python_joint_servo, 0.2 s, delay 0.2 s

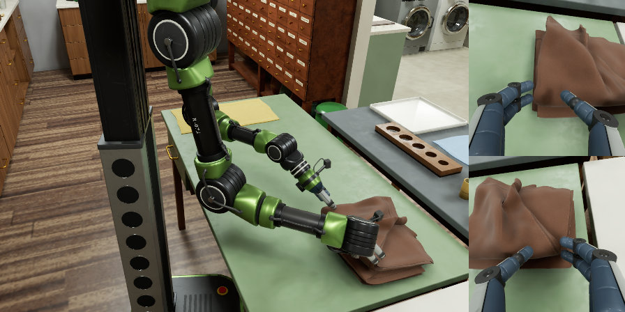R joints 27 6 85 56 -103 35, 550 -282 902, 55 30 -78, 38 -92 -9, 42, tips 0 -30 145, 12 29 147, -12 29 146. L joints -44 -4 97 -2 -38 134, 491 -73 907, 61 10 -78, 22 -97 5, 42, tips 0 30 146, 12 -29 147, -12 -29 147. Torso joints 733. Base. Camera 136 -1063 1687, 5 85 -52, 100 -6 0
right.servo_j([0.477, 0.103, 1.477, 0.983, -1.796, 0.607])
right.gripper.move(0.042)
right.move_thumb(0.000, -0.030, 0.145)
right.move_index(0.012, 0.029, 0.147)
right.move_middle(-0.012, 0.029, 0.146)
left.servo_j([-0.765, -0.068, 1.695, -0.041, -0.661, 2.338])
left.gripper.move(0.042)
left.move_thumb(0.000, 0.030, 0.146)
left.move_index(0.012, -0.029, 0.147)
left.move_middle(-0.012, -0.029, 0.147)
torso.move(0.733)
base.move(0.000, 0.000, 0.000)

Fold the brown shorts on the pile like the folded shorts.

right.servo_j([0.471, 0.133, 1.410, 0.969, -1.769, 0.577])
right.move_index(0.012, 0.028, 0.147)
right.move_middle(-0.012, 0.028, 0.147)
left.servo_j([-0.753, -0.069, 1.655, -0.023, -0.624, 2.320])
left.move_index(0.012, -0.028, 0.147)
left.move_middle(-0.012, -0.028, 0.147)
